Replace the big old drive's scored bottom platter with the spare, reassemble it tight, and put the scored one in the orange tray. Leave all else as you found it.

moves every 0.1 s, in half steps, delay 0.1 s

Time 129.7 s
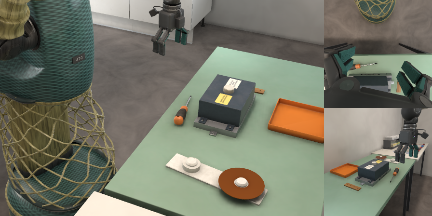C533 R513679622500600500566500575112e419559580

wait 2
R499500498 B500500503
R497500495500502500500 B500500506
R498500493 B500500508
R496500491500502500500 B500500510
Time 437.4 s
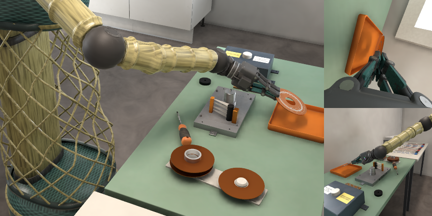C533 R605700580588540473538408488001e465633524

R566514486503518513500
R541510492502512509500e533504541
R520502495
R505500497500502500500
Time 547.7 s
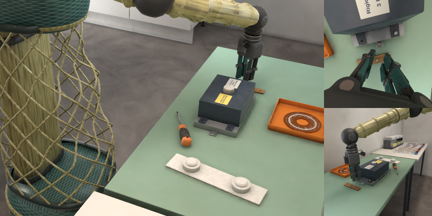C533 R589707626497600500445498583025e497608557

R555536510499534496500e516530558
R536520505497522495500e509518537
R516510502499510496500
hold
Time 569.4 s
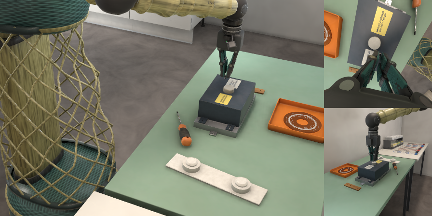C533 R561686594500600500411500546007e472592521

R460502424500606502500e441500450
R460508424500606502500e443502455
R460514424500606500500e441504456
R460520430500606500500e444508461
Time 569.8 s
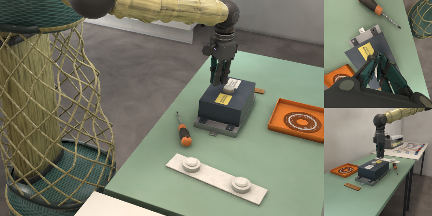C533 R552686577500600500471500596007e459592510

R463524435500608500500e449510466
R466530446500606502500e455512472
R470534455502604500500e462518478
R475538467500602500500e471524484
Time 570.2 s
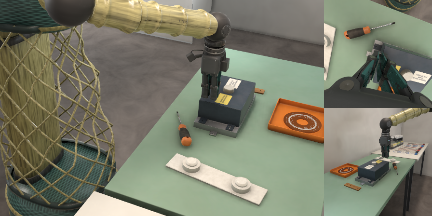C533 R544691562500600500549500587007e448594502

R481540477500600500500e482526491
R486542488500600500500e489522495
R490542498500598500500e494524499
R494540507500592500500e505528505
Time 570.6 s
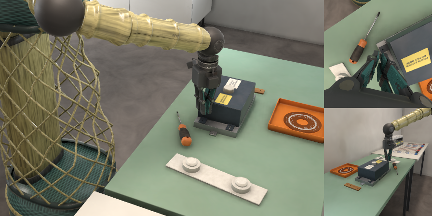C533 R539700557500600500596500528007e443599500

R497538512500584500500e505528505
R501528511500564500500e507522506
R500520508500542500500
R501508504500522500500
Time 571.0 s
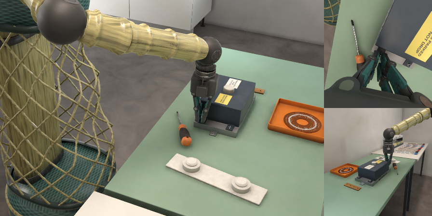C533 R539708558499600500595501468007e444605501

hold
hold
R500500500
R500504500
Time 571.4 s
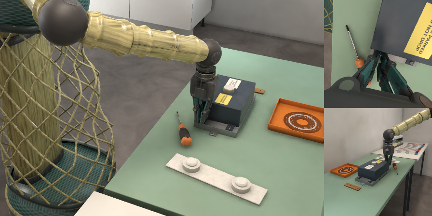C533 R539709559499600500591501459007e444605501

R500508500500500498500
R500508500
R500508500
R500508500
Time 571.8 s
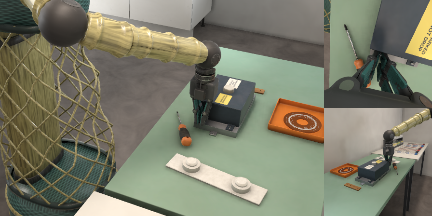C533 R539711558500600500591500459007e444606501

R500508502
R500506502
hold
hold
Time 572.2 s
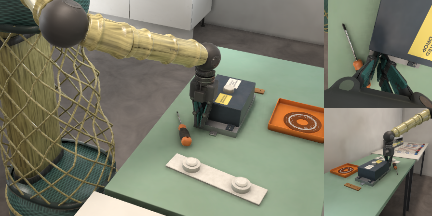C533 R539713558500600500591500459007e444606502

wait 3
R501500504
hold
hold
R500500502
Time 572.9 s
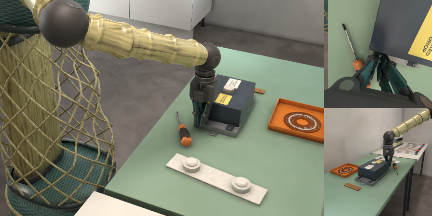C533 R539713558500600500591500459007e444606502

hold
hold
hold
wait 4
R500500502500500500514
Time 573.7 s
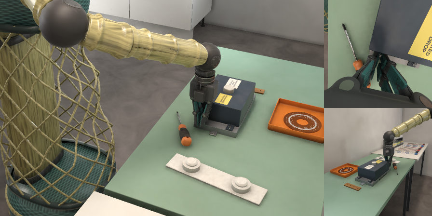C533 R539713558500600500591500459007e444606502

hold
hold
R500500500
R500494500
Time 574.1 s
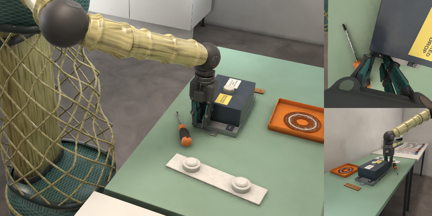C533 R539713559500600500591500459021e444606502

R500478500
R498462500500492500522
R485454486500470500500e473476483
R469462469500448500527e455478474
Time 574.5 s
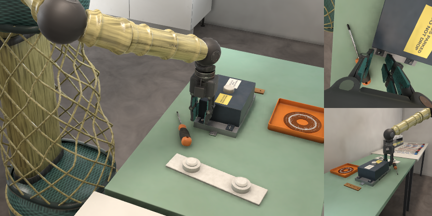C533 R538707558501600500593500464042e444604501

R449486448500440500500e438482468
R443508438500446500500e434490469
R453516451500460500500e450498479
R469512469498474500500e468502488
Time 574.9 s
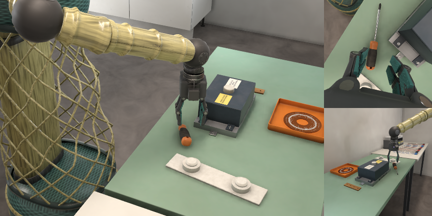C533 R527705547501600501600499504060e431600495

R487506486498488501500e487500495
hold
R500498500
hold
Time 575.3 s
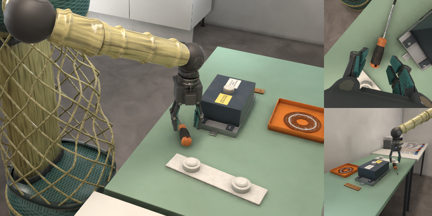C533 R525706544500600500599500513060e427600493

hold
R501502502500500500496
R501512502
R500526502500502500492
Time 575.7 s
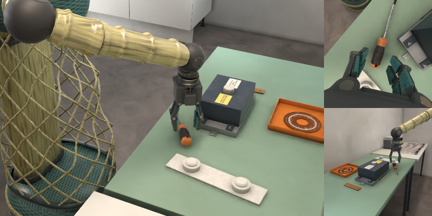C533 R525707544500600500599500513058e427600493

R500542502
R500548502
R501542502e509526506
R500528502
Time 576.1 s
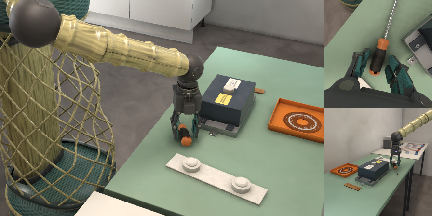C533 R525716544500600500599500512052e429603494

R498514501
hold
hold
R502498500500500500476
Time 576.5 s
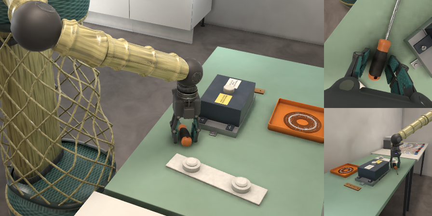C533 R524719544500600500599500512052e430606495

hold
hold
R500500502
hold
R500500502500500500494
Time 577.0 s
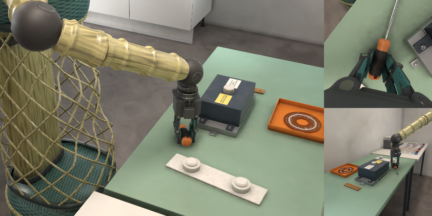C533 R525719544500600500599500512032e430606495

hold
hold
R500480502502496499500
R499458504505488497500
